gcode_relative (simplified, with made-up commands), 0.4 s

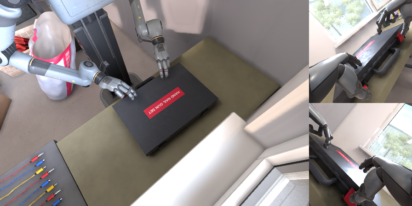R 369 -89 71, 56 19 -81, 76 27 59, 79, tips 17 -1 123, 28 94 125, 6 94 125, -13 40 67. L 355 141 52, 32 -14 -94, -85 38 -35, 80, tips 17 1 124, 28 -95 125, 6 -97 123, -13 -40 67. Base. Camera 793 -200 758, -39 24 -89, 63 77 -7

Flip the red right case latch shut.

T1 G91 G1 X16.0 Y-0.6 Z1.3 A0.0 B0.0 C0.0 S69.4
T2 G91 G1 X0.0 Y0.0 Z0.0 A0.0 B0.0 C0.0 S64.6
T2 M100 (middle) 0.0 2.7 1.2
M100 (base) 0.0 0.0 -0.1
